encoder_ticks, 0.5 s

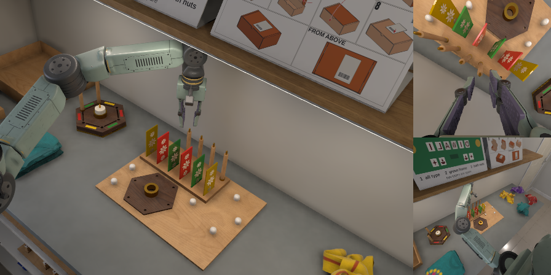R joints -21 110 87 66 73 100 99, 816 -153 182, 0 0 -100, -55 83 0, 29. Torso joints 610. Base. Camera -28 -775 1025, 63 41 -66, 61 -79 9
1814,3297,3038,2803,2876,3191,3169,29,610,0,0,2048

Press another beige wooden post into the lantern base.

1824,3291,3043,2800,2880,3186,3167,29,610,0,0,2048
